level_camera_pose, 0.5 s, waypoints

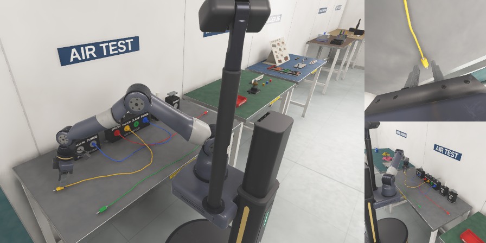R -504 756 756, -25 95 -18, 55 -1 -83, 32. Base. Camera 800, 1 50 86, 100 -3 0
R374689439475595482555499417032 B500500500

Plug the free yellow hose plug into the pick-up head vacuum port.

R372696438475595482556499417032
